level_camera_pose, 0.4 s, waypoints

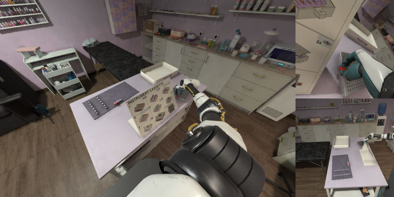R 280 641 680, 0 100 0, -42 0 91, 6, tips 15 35 124, 24 56 125, 7 57 126, -10 43 56, -22 42 52. Base. Head -40 45. Camera 713, 0 71 70, 100 0 0
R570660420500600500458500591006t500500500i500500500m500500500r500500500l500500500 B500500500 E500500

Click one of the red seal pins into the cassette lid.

R570666419500600500458500591000t503527489i497488495m498485492
